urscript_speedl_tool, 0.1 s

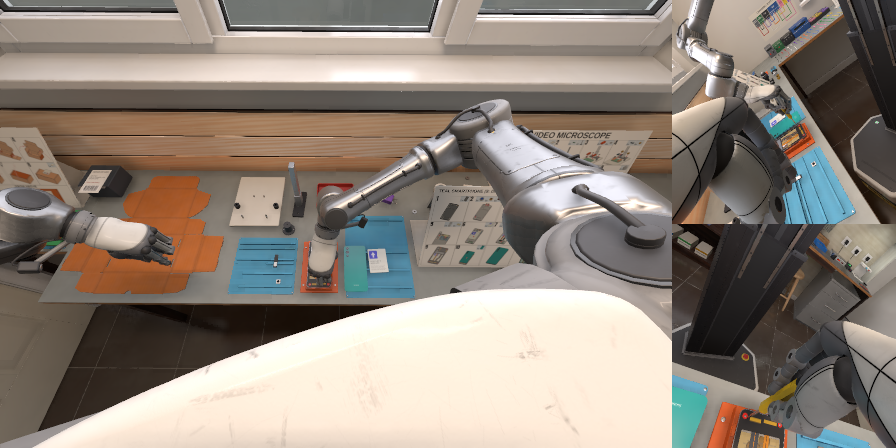R -26 705 235, -3 100 -2, -26 -3 -97, 4, tips 17 38 134, 26 59 135, 8 58 135, -11 38 70. L -406 554 217, 17 98 0, -98 17 0, 0, tips 23 -48 87, 19 -52 135, 6 -47 80, -11 -44 71. Base. Head -18 60. Camera 827, 0 87 50, 100 0 0

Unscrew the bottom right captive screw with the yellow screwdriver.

speedl(in_tool([0.000, -0.001, -0.004, 0.05, -0.06, 1.99]), a=5) # right
rq_move(255) # right
set_thumb([0.000, 0.000, 0.000]) # right
set_index([0.000, 0.000, 0.000]) # right
set_middle([0.000, 0.000, 0.000]) # right
set_ring([0.000, 0.000, 0.000]) # right
speedl(in_tool([0.000, 0.000, 0.000, 0.00, 0.00, 0.00]), a=5) # left
rq_move(255) # left
set_thumb([0.000, 0.000, 0.000]) # left
set_index([0.000, 0.000, 0.000]) # left
set_middle([0.000, 0.000, 0.000]) # left
set_ring([0.000, 0.000, 0.000]) # left
set_base([0.000, 0.000, 0.00])
set_head([0.00, 0.00])
